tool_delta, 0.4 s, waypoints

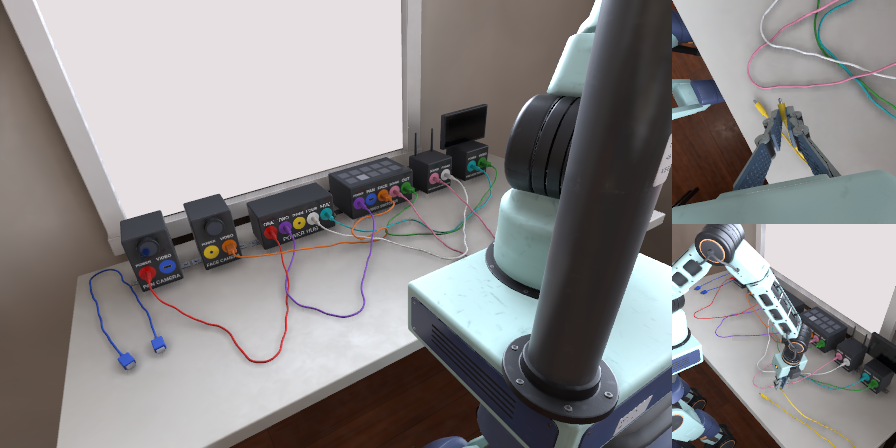R 381 450 762, -25 97 -7, -28 0 96, 10. Base. Camera 1303, -5 50 87, 100 10 0

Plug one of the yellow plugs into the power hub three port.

R615533483491500534490
